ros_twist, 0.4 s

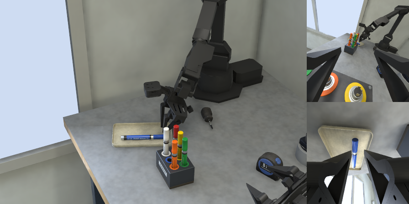R 369 -267 55, 37 -12 -92, 27 96 -1, 25. L 337 169 195, 19 -97 -14, -95 -21 23, 66. Camera 897 795 966, -35 -75 -57, -90 43 -1

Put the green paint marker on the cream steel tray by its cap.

right_twist: {linear: {x: 0.010, y: 0.060, z: 0.166}, angular: {x: -0.01, y: 0.00, z: 1.00}}
right_gripper: {position: 0.025}
left_twist: {linear: {x: 0.000, y: 0.000, z: 0.000}, angular: {x: 0.00, y: 0.00, z: 0.00}}
left_gripper: {position: 0.066}
